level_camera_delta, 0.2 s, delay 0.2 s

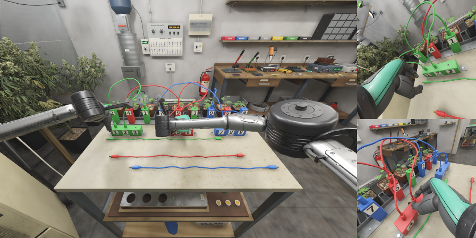R 0 369 484, -21 71 68, 94 -4 34, 2, tips 15 34 124, 17 58 126, 7 45 63, -10 43 56, -22 42 51. L -298 321 401, -16 97 17, 44 22 -87, 12, tips 15 -27 124, 15 -66 125, 7 -44 74, -10 -40 66, -22 -39 60. Base. Head 0 28. Camera 451, 0 58 81, 100 0 0

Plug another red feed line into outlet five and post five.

R500508500500500500498t501512496i501487495r500500500l501499501 L500500500500500500501t500500500i500500500m500500500r500500500l500500500 B500500500
